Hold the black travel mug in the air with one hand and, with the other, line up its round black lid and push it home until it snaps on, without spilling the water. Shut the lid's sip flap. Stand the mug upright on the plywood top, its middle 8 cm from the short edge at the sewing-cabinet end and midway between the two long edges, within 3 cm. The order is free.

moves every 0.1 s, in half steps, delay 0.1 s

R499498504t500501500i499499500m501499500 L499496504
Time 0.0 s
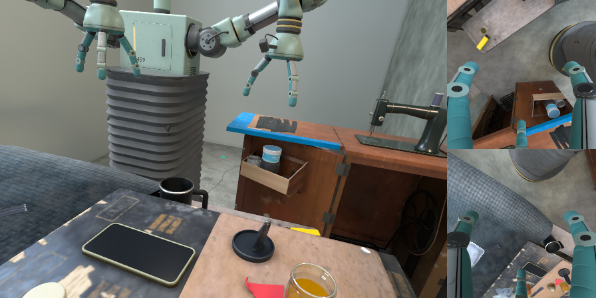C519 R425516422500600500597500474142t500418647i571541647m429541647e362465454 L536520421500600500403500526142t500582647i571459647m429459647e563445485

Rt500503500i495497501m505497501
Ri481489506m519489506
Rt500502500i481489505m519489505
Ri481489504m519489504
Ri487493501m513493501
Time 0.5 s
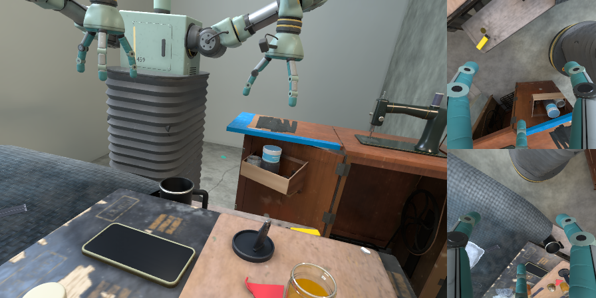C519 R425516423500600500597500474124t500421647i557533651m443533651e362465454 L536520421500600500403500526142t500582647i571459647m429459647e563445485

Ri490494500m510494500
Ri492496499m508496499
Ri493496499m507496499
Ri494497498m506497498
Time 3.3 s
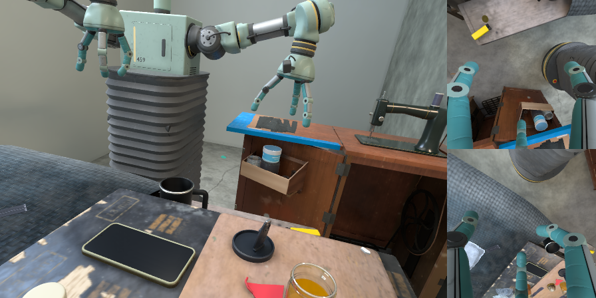C519 R425516423500600500597500474086t500418646i531518647m469518647e362464454 L543533421488599499401488501142t500582647i571459647m429459647e572464489

L471588480510474516500e508618463
L452590472510476514500
L434584464511480512500e483618436
L415578458512484508500e469610421
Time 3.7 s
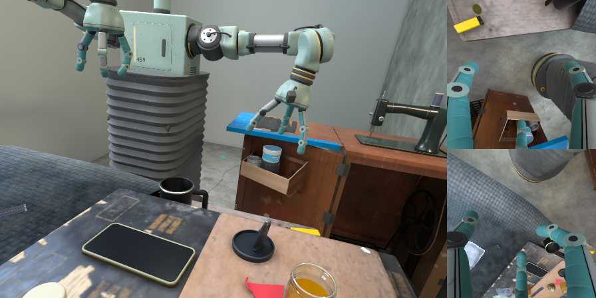C519 R425516423500600500597500474086t500418646i531518647m469518647e362464454 L539549418477597502404478483142t500582647i571459647m429459647e574484483

L401566449513488506500e454600409
L388556443510494501500e441578397
L379540438508496496500e428566390
L379524439505498491500e423542393
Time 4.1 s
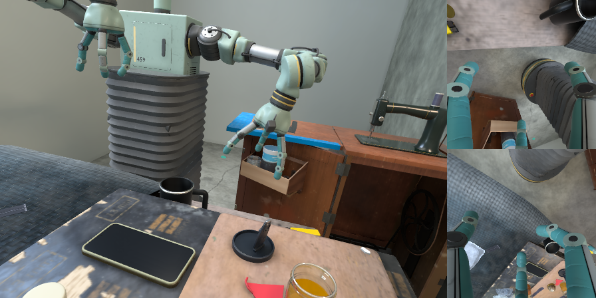C519 R425516423500600500597500474086t500418646i531518647m469518647e362464454 L520563408473596509407476473142t500582647i571459647m429459647e564504464

L381508440502500488500e416526395
L388496443499502485500e415508401
L394484444495502482500e414494409
L404476448494502481500e414482415
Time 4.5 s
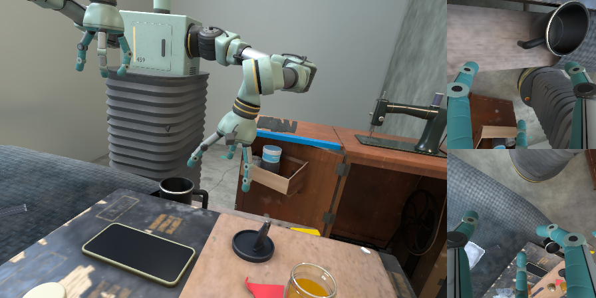C519 R425516423500600500597500474086t500418646i531518647m469518647e362464454 L500565397480597510405483473142t500582647i571459647m429459647e550506447

L412470453492502480500e417474425
L426466457489502482500e426472438
L438464465489500482500e433472449
L450466471490500484500e445470461
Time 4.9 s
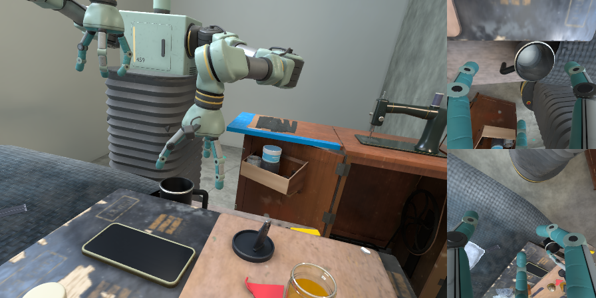C519 R425516423500600500597500474086t500418646i531518647m469518647e362464454 L487561388490599507404492474142t500582647i571459647m429459647e539503437

L461470477492500487500
L472476482492500491500
L482484490494500494500
hold
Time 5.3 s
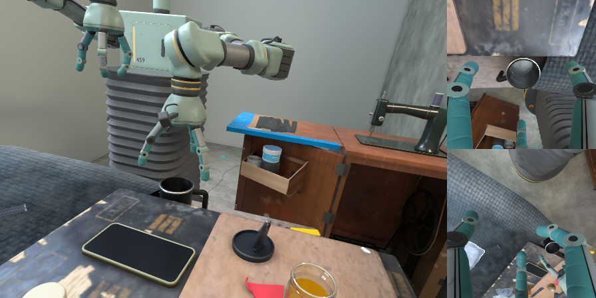C519 R425516423500600500597500474086t500418646i531518647m469518647e362464454 L479556383499600501403500474142t500582647i571459647m429459647e531498431

hold
hold
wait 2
L499494504
L498494506
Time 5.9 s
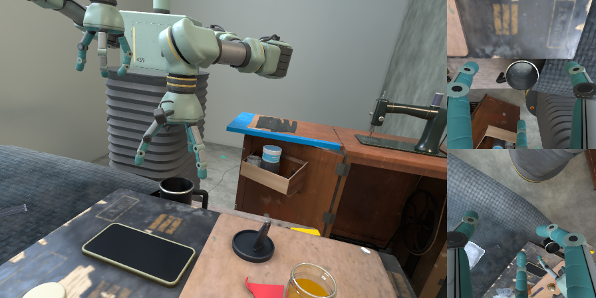C519 R425516423500600500597500474086t500418646i531518647m469518647e362464454 L479556383500600500403500475142t500582647i571459647m429459647e530497431

hold
hold
hold
R504510499502510492500 Lt500496500i496502500m504502500
R509522497506522481500 Lt500488500i489506500m511506500
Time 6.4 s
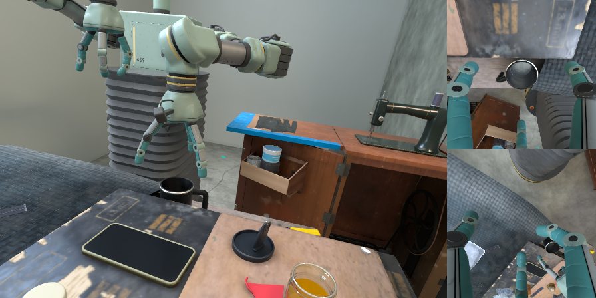C519 R425516423500600500597500474086t500418646i531518647m469518647e362464454 L479555383500600500403500474142t500582647i571459647m429459647e530497431

R515540492512538470500 L497500501t500488500i490506500m510506500
R518550491515550461500 L497502501t500490500i491506500m509506500
R520556492519558456500 Lt500493500i491506500m509506500
R521558492520560452500 L499500504t500495500i490506500m510506500
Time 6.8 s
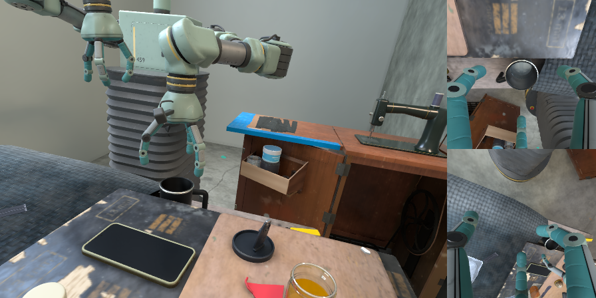C519 R428522421515599504589488456086t500418646i531518647m469518647e358472453 L478556383500600500403500474122t500569647i560465647m440465647e530498431

R521556492521562450500 L499500504t500495500i490505500m510505500
R521556492519562449500 Lt500494500i491505500m509505500
R521554492519564449500 L499500502t500493500i496502500m504502500
R521556494519562449500e448624536 L499500502t500492500i496502500m504502500
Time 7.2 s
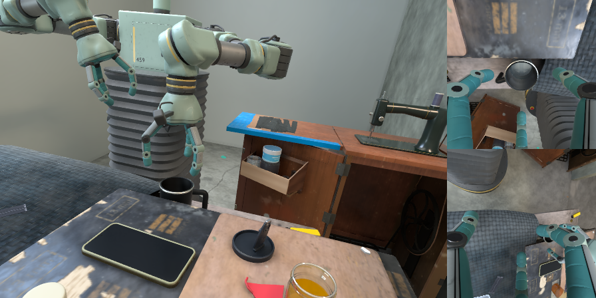C519 R433533419549587504555472421086t500418646i531518647m469518647e345494456 L478556383500600500403500474098t500561647i548473647m452473647e530498431

R521556494519562449500 Li500500499m500500499
R523556495519562449500 L499500504t500496500i489507499m511507499
R525556495521564450500 Lt500500499i499501500m501501500
R525558495521564450500 L499500504t500497499
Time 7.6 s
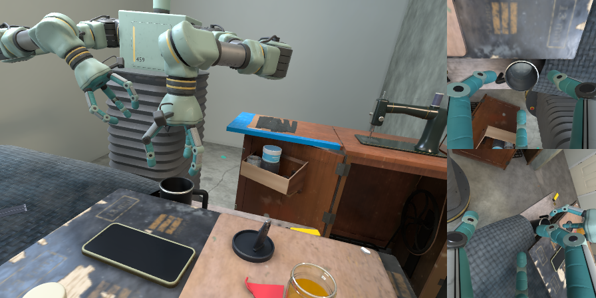C519 R437542418570571492518472406086t500418646i531518647m469518647e339510462 L478557383500600500403500474089t500555647i545474646m455474646e530498431

R524560497518562451500 Lt500498500
R524558497517558453500 L499500502
R524552497516552457500 Li501499500m499499500
R522546497514544464500
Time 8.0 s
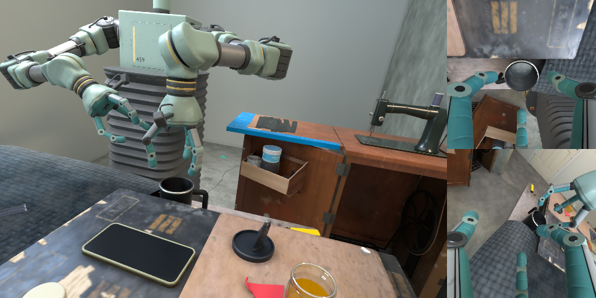C519 R442552416581551470474485405086t500418646i531518647m469518647e337531472 L478557383500600500403500474087t500552647i545475647m455475647e530498431

R518534497509534473500
R511522499506524483500
R504510501 L499498504
R499504502501506496500
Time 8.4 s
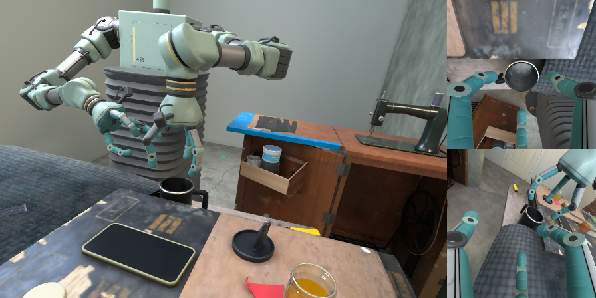C519 R446559415580538454451500413086t500418646i531518647m469518647e343550483 L478558383500600500403500474088t500552647i545474647m455474647e530498431

hold
R499498502
L499496502
L499500502
L499520502t500494499i493504499m507504499
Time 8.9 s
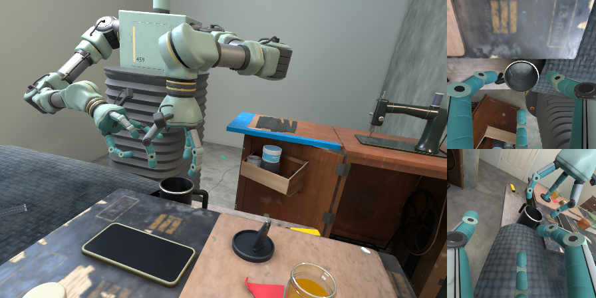C519 R446560414580538453449500414086t500418646i531518647m469518647e343550483 L478558383500600500403500474088t500552647i545474647m455474647e530499431

L499542502t500498500i498501500m502501500
L499560502t500492499i490506499m510506499
L499564502t500501500i502499500m498499500
L499556502500500500500
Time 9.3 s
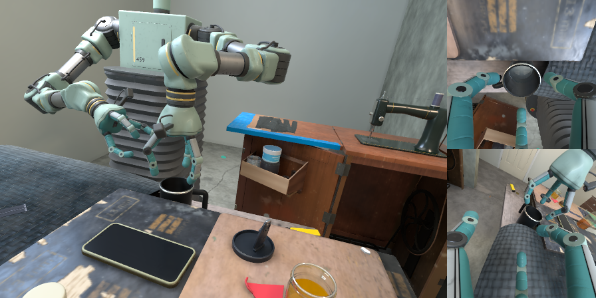C519 R446560414580538453449500414086t500418646i531518647m469518647e343550483 L479566383500600500403500475075t500547646i539478646m461478646e530504431

L499542502
L499522504
hold
hold
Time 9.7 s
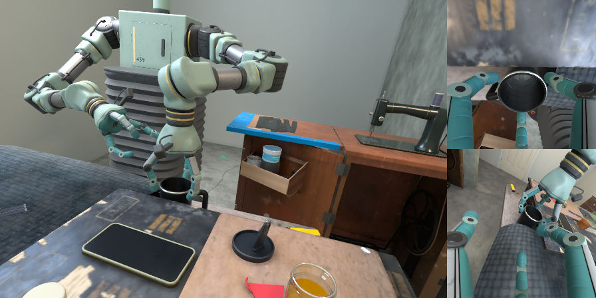C519 R446560414580538453449500414086t500418646i531518647m469518647e343550483 L479573383500600500403500474083t500550646i543475646m457475646e529507432

L499496502
hold
Lt500496500i496502500m504502500
Lt500495500
Lt500495500i496502500m504502500
